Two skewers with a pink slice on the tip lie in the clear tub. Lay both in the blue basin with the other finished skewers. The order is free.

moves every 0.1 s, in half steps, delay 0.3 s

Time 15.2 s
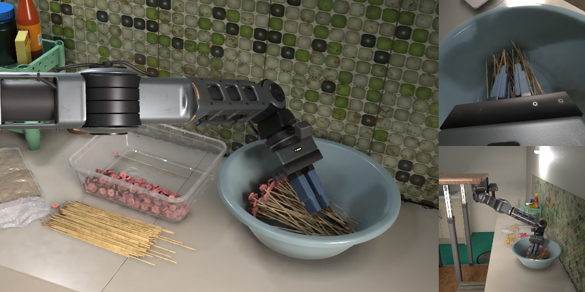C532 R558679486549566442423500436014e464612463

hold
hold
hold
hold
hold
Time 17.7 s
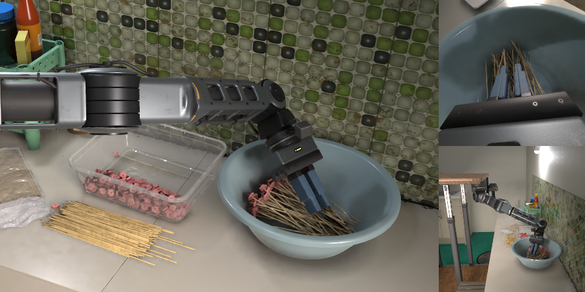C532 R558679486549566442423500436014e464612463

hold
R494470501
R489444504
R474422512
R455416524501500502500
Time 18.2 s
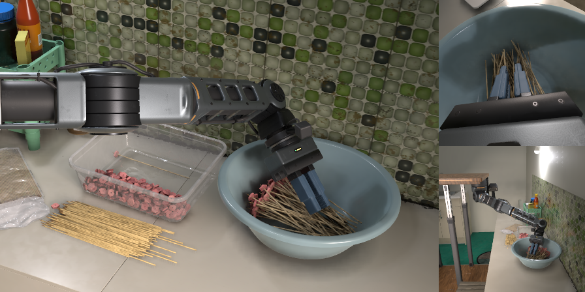C532 R558679486549566442423500436014e464612463

R434424538503498505500
R417442546503496507500
R408458552504494509500
R405468554508492510503
R402476557507492512500
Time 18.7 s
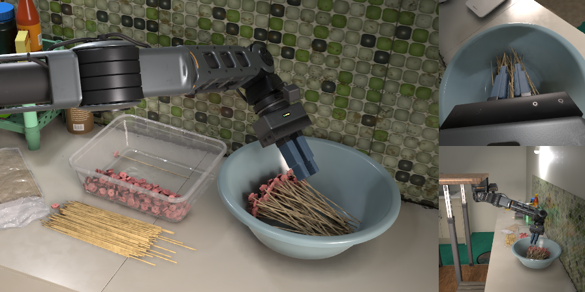C532 R548661491549567443424500435014e465598456

R400482557507492514505
R400488559509490514500
R400492559509490514508
R400494559509490514500
R400498559511488515503
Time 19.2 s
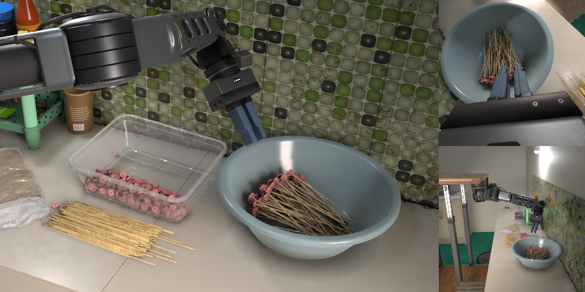C532 R526654504547573450429497430014e464587453

R397500560511488515500
R397502560511488515500
R397502560511488515500
R400504559511486515503
R397508560511486515500
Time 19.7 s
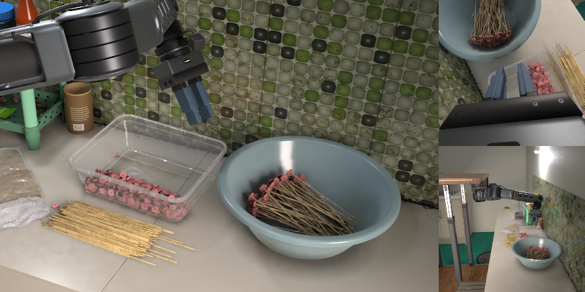C532 R499652519542582461437495422025e463585455

R397510560511486515500
R400512559511486513500
R400518557511484513500
R403526555512486511500
R407536554512488511500
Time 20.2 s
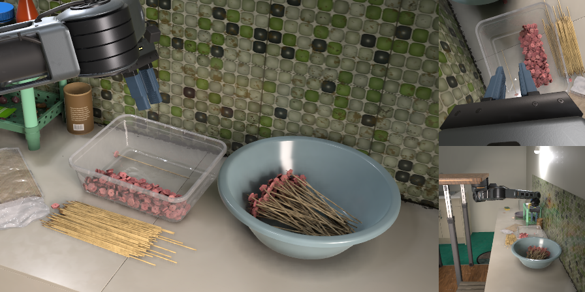C532 R470655537534591475449496414028e462587463

R422554545508490508500
R438574535
R469592519
R495598505
R512590495
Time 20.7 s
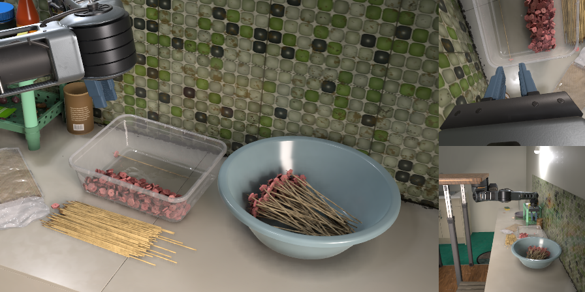C532 R445664551527595488460500408028e460594475

R514574491
R514552493
R510534494
R505516495
hold
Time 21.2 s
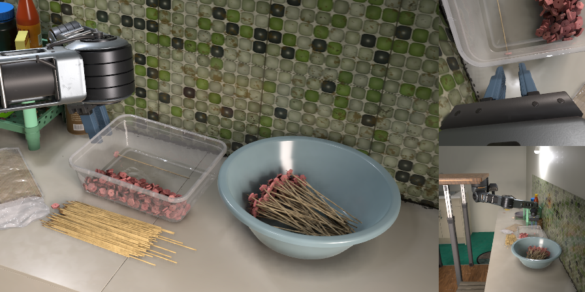C532 R443688553527596488461500408028e459608479

hold
hold
R500498500
R504500501
R506502501500498500500
R508504500
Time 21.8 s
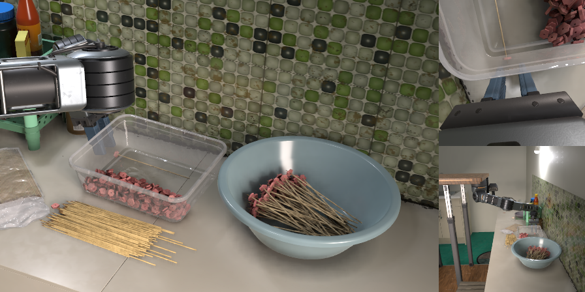C532 R444694552527596488461500408028e460611478

R506506499
R502506499
R498508500
R498508500
R498496500
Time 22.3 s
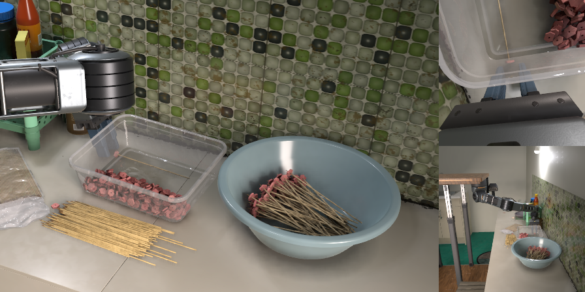C532 R446696553527596489461500408028e460612478

hold
hold
hold
hold
hold
R505494497500500498500
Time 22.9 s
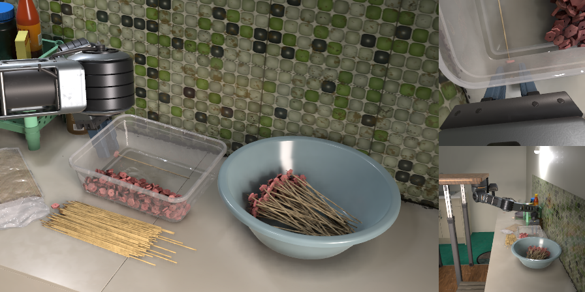C532 R446696553527596489461500408028e459612478

R510494494
R517494490499500496500
R519494488497500493500
R521496489497500493500
R523496489497500493500
R523496489497500493500
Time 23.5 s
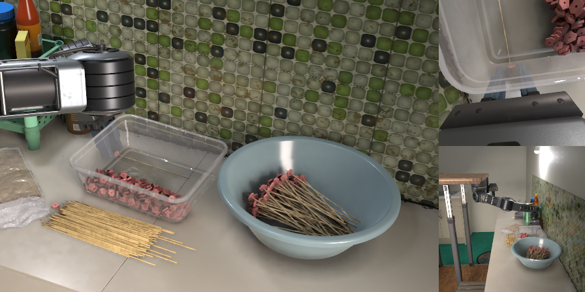C532 R449695552529595488461500408028e460612477

R519496490
R514496491499500498500
R512496495499500498472
R505496497
hold
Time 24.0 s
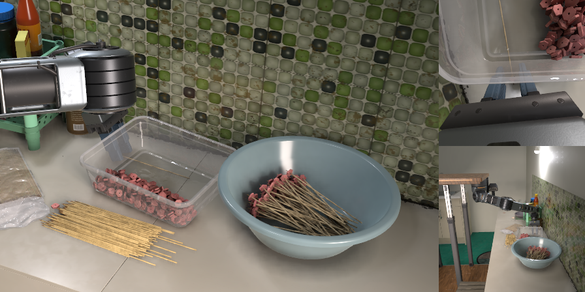C532 R455695549533593486461500408028e460610476

hold
hold
hold
hold
hold
